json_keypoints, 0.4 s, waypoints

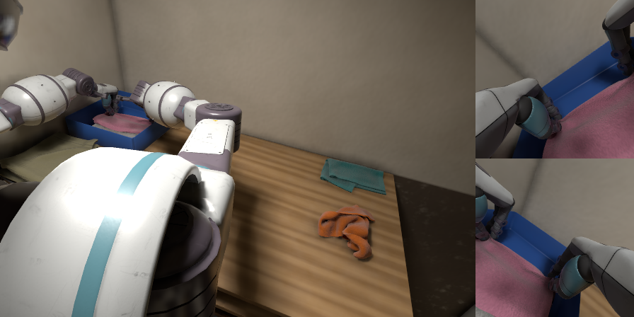R 981 139 60, 23 8 -97, 97 -3 23, 0, tips 22 46 153, 31 65 156, 5 62 154. L 1015 344 61, 24 5 -97, -96 14 -23, 0, tips 22 -46 154, 31 -65 156, 6 -64 154. Base. Camera -105 -283 683, 81 2 -58, 9 -99 9
{"right": {"points": [953.7, 129.0, 176.2, 971.2, 138.9, 57.5, 990.7, 138.2, 62.0], "thumb": [22.1, 45.8, 153.1], "index": [30.9, 65.2, 155.7], "middle": [5.3, 61.8, 154.5]}, "left": {"points": [987.0, 338.0, 177.5, 1005.6, 345.8, 58.8, 1024.9, 343.0, 63.3], "thumb": [21.8, -45.9, 153.9], "index": [31.2, -64.8, 155.6], "middle": [6.3, -63.9, 154.1]}, "base": [0.0, 0.0, 0.000]}

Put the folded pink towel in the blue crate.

{"right": {"points": [954.8, 128.1, 170.4, 972.5, 138.0, 51.7, 992.0, 137.4, 56.3], "thumb": [25.9, 81.7, 137.1], "index": [28.4, 39.5, 143.2], "middle": [6.9, 49.8, 148.0]}, "left": {"points": [987.7, 337.4, 171.9, 1006.7, 345.2, 53.3, 1026.0, 342.4, 57.9], "thumb": [26.0, -82.7, 137.1], "index": [28.3, -37.8, 143.3], "middle": [6.8, -53.7, 148.4]}}
